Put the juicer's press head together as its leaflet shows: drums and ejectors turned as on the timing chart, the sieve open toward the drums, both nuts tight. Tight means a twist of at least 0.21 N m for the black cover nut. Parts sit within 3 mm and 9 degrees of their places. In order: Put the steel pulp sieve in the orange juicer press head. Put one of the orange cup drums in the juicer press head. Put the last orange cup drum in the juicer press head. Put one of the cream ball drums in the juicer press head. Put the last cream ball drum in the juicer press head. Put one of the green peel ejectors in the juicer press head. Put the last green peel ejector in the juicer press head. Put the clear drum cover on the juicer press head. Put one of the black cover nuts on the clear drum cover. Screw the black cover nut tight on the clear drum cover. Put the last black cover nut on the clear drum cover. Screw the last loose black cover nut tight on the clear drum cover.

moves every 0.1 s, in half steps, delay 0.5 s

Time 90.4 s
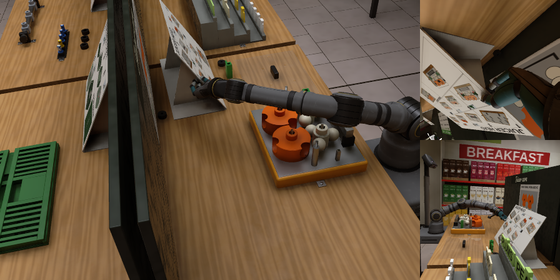C543 R474706545482502598415550484000t512530604i517541605m504542604e575689473

Rt502508498i500494498m500499500
R500500500t500502499i500498499
Rt500499500i500501500m500501500
R500500498t500499500i500501500m500502500
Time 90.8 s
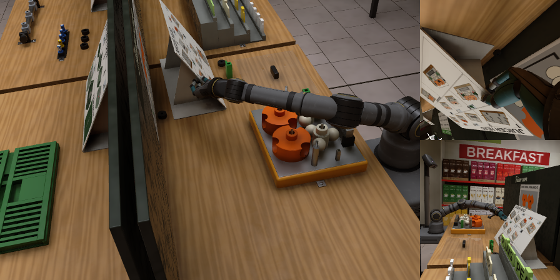C543 R474706545482502598415550484000t512530604i517541605m504542604e575690473

R500500494t500499500i500502500m500503500
R504500478t500498500i500503500m500503500
R509498458t500494500i500509500m500508501
R519496436t500488500i500516500m500514501
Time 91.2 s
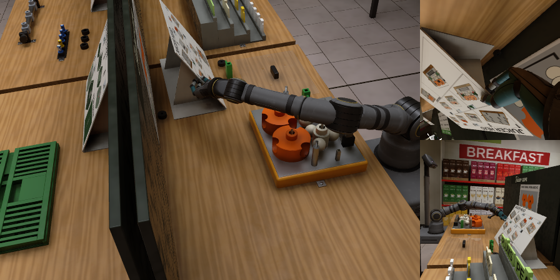C543 R474706545482502598415550484000t513529604i517541605m504542604e574693471

R533490427496500500500t500485500i500519500m500517501
R567480433490502500500t500490500m500513500
R599470446482504500500t500496500i500508500
R625464460478504500500m500503500
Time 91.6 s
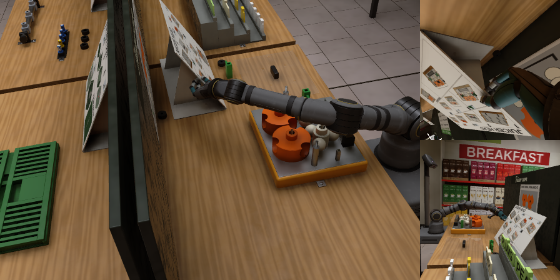C543 R474706543482502598415550484005t512527604i517544605m504546604e574693470

R639464470474504500500
R644464474472506500500
R646466477472506500500
R646466479472506500500e632436484
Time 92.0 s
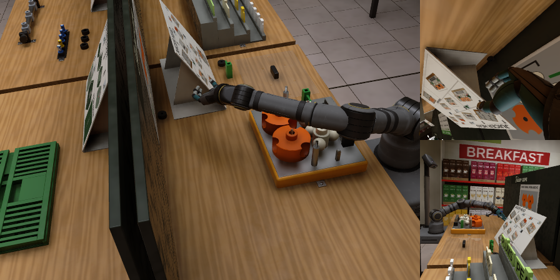C543 R480705533482504598415550482037t512514605i517563605m504563605e579690462

R644466478472506500500e634448488
R644466480470506499500e634460494
R646466483468506499500e634472500
R646468489464506497500e630482506
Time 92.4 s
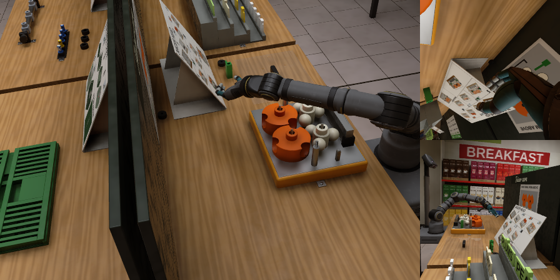C543 R501699528484517597414547478039t512514605i517565605m504565605e597676454

R646470497460504497500e624490512
R644474512452500495500e610490526
R629486532444496495500
R585508563438490493500
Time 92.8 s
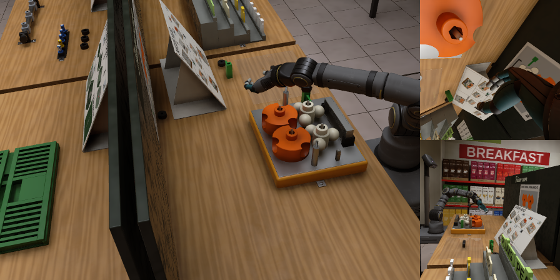C543 R524694524486531594414543473039t512514605i517565605m504565605e618667452

R532528589434488493500
R472546600432492493500
R430554593432500493500
R399554572432512495500
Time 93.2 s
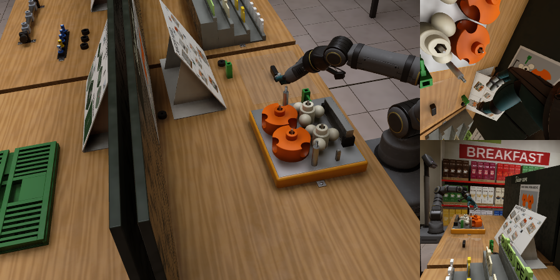C543 R546690523487550585414537465039t512514605i517565605m504565605e638664453

R381550550434522495500
R369542528436532497500
R366536510438538497500
R370530498442542497500
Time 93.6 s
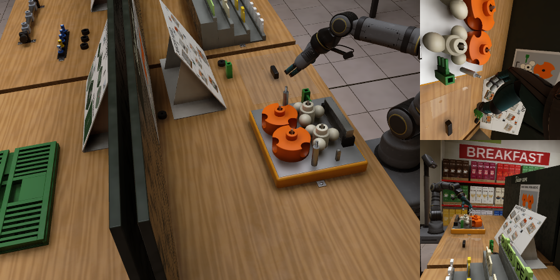C543 R551694535485577562418525449039t512514605i517565605m504565605e640656469

R378526488448540497500
R400520486458534497500
R424514487470528499500
R454508491482518500500
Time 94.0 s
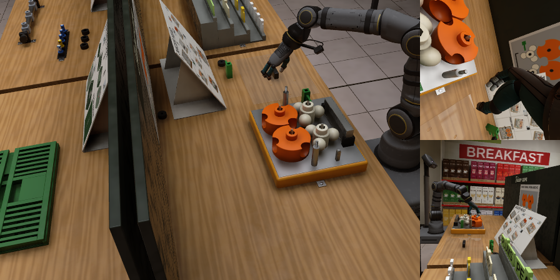C543 R534703541494594532413510453039t512514605i517565605m504565605e625652496

R476502494
hold
hold
hold
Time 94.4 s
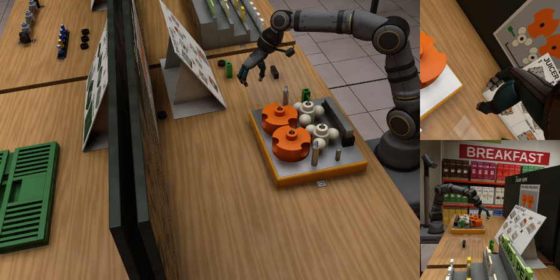C543 R516707539501600506405502469039t512514605i517565605m504565605e611657512

hold
hold
hold
hold
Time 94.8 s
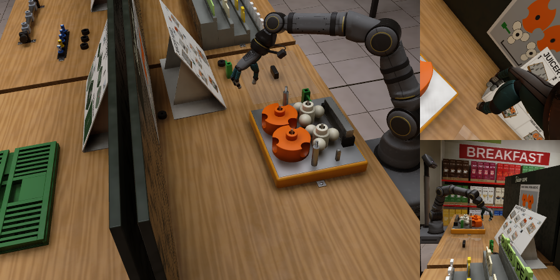C543 R512708538501600500403501475039t512514605i517565605m504565605e607660514

hold
B500499500
B500492500
R498500500 B501480500
B502467500
B502456499
B502447499
B502440499
B502436500
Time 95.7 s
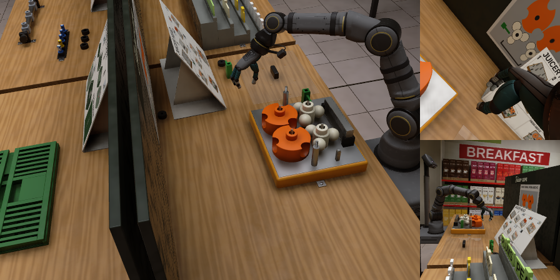C543 R512707539501600501403501475039t512514605i517565605m504565605e607660515

B502436500
B502440499
B502446499
B502454500
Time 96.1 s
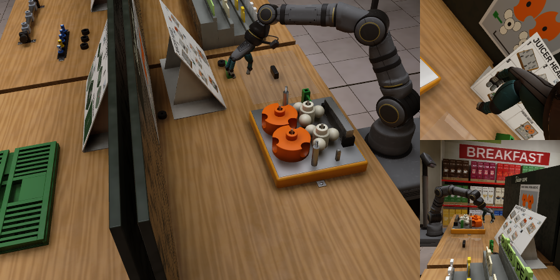C543 R508708556501600501403501475039t512514605i517565605m504565605e603660533

B502465500
B501479500
B500492500
hold
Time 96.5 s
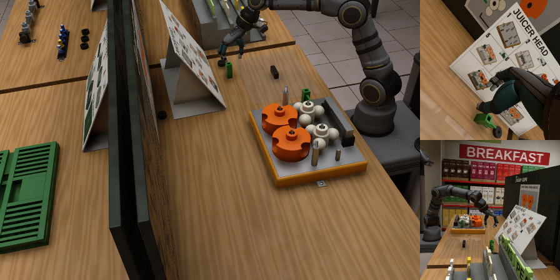C543 R502708583501600500403501475039t512514605i517565605m504565605e597660559

hold
hold
R500502500t500502500
R500516500
